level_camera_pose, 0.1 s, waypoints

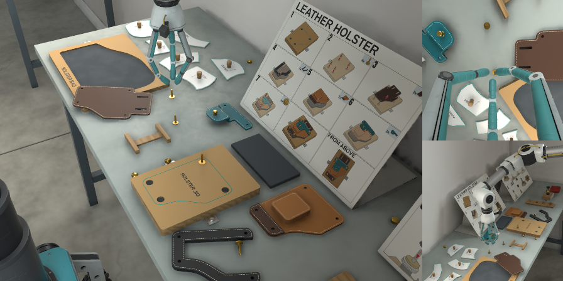R -99 633 999, 1 100 -2, -85 2 52, 15, tips 0 -14 200, 12 6 200, -12 7 200. Base. Camera 704, 0 64 76, 100 0 0
R475658500501600498415502552015t500500500i500500500m500500500 B500500500

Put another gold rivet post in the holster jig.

R474661505501600499415502552015i501501500
